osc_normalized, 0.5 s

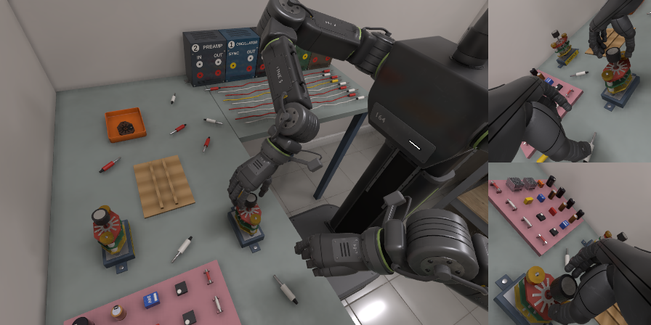R 547 2 141, 1 0 -100, 98 17 0, 46, tips 12 10 104, 18 68 106, 3 69 105, -10 69 102, -24 70 92. L 498 171 172, -10 -23 -97, -90 43 0, 31, tips 13 -10 104, 13 -69 105, 5 -36 62, -9 -33 56, -18 -33 50. Base. Camera 738 275 619, -34 -59 -73, -91 41 9

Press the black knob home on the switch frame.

[0.002, 0.001, -0.003, 0.007, 0.007, 0.001, 0.08, -0.001, 0.033, -0.003, 0.000, -0.031, 0.000, 0.002, -0.035, 0.004, 0.000, -0.032, 0.000, 0.000, -0.032, 0.000, 0.000, 0.000, 0.000, 0.000, 0.000, 0.000, 0.25, 0.000, 0.000, 0.000, 0.000, 0.000, 0.000, 0.000, 0.000, 0.000, 0.000, 0.000, 0.000, 0.000, 0.000, 0.000, 0.000, 0.000, 0.000]
